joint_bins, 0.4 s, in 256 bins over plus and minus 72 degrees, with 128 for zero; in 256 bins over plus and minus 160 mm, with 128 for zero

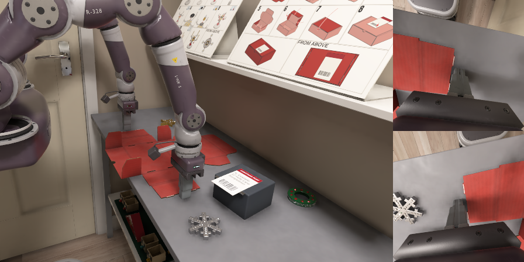R joints 10 41 27 92 1 20 -11, 449 -254 14, 0 0 -100, -1 100 0, 0. L joints 12 43 23 95 1 20 -13, 441 270 14, -1 -1 -100, 0 100 -1, 0. Torso joints 658. Base. Camera 138 -812 454, 48 80 -37, 87 -49 7

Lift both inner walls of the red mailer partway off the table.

128 130 128 126 128 128 128 0 128 130 128 127 128 128 128 14 128 128 128 128
